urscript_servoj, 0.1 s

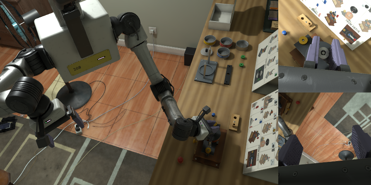R joints 110 40 -78 97 -75 97 60, 521 -168 587, 18 19 -96, 4 -98 -18, 94. L joints 30 8 -12 87 -51 -107 -108, 570 369 222, 10 87 -49, 99 -11 0, 21. Torso joints 432. Camera 981 -41 1202, -60 17 -78, 42 90 -14
servoj([1.9236, 0.6963, -1.3630, 1.6891, -1.3041, 1.7011, 1.0486]) # right
rq_move(0) # right
servoj([0.5157, 0.1410, -0.2145, 1.5187, -0.8816, -1.8661, -1.8934]) # left
rq_move(198) # left
set_torso([0.432])

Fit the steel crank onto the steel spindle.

servoj([0.5004, 0.1149, -0.1835, 1.5029, -0.9109, -1.8276, -1.8897]) # left
rq_move(255) # left
